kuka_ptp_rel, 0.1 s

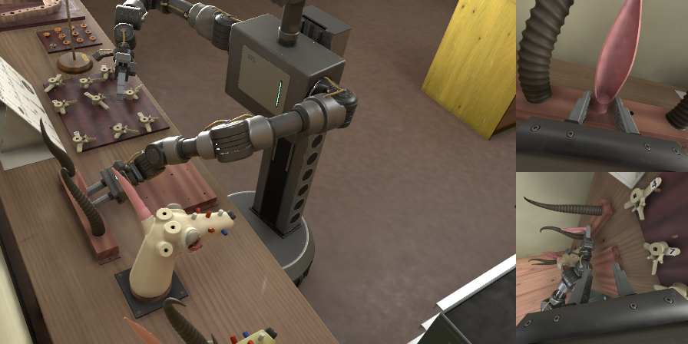R joints 93 85 -91 131 -32 5 -11, 479 -301 179, 54 67 -50, -18 -49 -85, 37. L joints 93 -5 -127 72 -24 -50 -32, 753 -50 57, 92 -18 -34, -19 -98 0, 40. Torso joints 648. Base. Camera 1166 901 1162, -56 -46 -68, -72 68 13

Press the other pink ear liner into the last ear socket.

R: PTP_REL {A1 0.00, A2 0.05, A3 0.00, A4 0.03, A5 0.01, A6 0.02, A7 -0.01}
L: PTP_REL {A1 0.09, A2 0.06, A3 0.06, A4 0.03, A5 -0.09, A6 0.07, A7 0.00}
L: GRIP(0.3)
